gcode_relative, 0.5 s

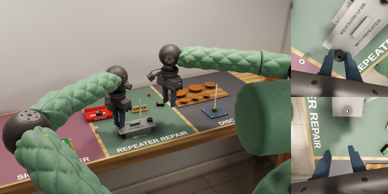R 773 -381 897, 0 0 -100, 100 -5 0, 38. L 855 -178 838, -1 0 -100, -99 -14 0, 24. Camera -88 461 1560, 68 -56 -47, -64 -76 -2

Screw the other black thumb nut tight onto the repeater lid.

T1 G91 G1 X-1.0 Y-1.3 Z0.2
T2 G91 G1 X0.2 Y-1.4 Z-6.6 A0.0 B0.0 C0.0 S0.0
